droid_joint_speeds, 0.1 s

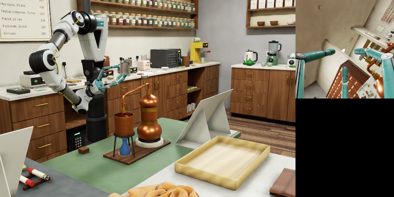R joints 25 62 -105 109 -104 -105 -48, 342 -228 1120, 85 9 52, 51 5 -86, 55, tips 0 -35 200, 29 17 200, -29 17 200. Torso joints 501. Base. Camera 1145 -1545 1292, -43 88 -20, 90 44 -1

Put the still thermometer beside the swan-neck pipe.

done
